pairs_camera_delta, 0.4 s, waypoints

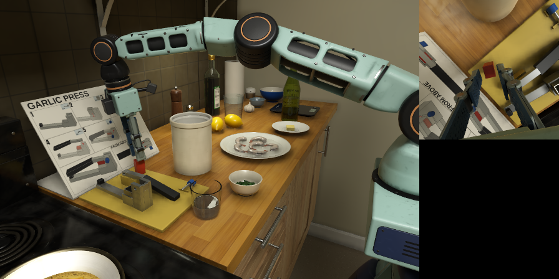R -206 32 820, 13 89 43, 56 29 -78, 32. Base. Camera 401, -2 -93 -36

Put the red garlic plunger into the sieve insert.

position x=+1 y=+15 z=+6 rotation rx=+0.0 ry=+0.0 rz=+0.1
